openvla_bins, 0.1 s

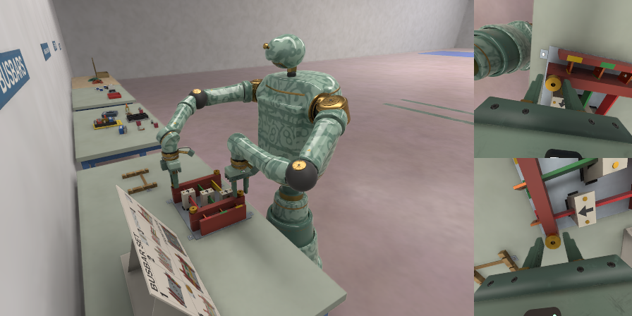R -270 108 1131, 2 90 43, 45 38 -81, 38. L 13 137 1054, 3 90 43, -88 23 -42, 39. Base. Camera 1532, -2 -90 -43

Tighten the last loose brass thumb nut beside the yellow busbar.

128 129 128 128 127 128 50 128 127 128 128 129 128 50 128 128 128
